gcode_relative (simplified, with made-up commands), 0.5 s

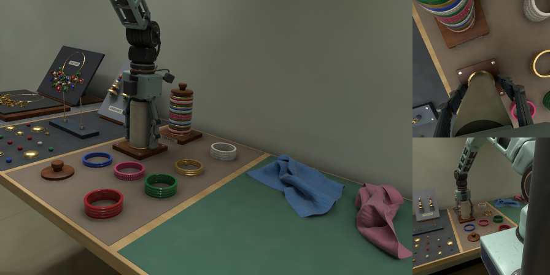R 602 97 36, 0 -1 -100, -3 -100 1, 89. Base. Camera 14 -524 355, 78 53 -34, 59 -80 9

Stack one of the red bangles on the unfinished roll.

G91 G1 X-68.7 Y-27.1 Z26.6
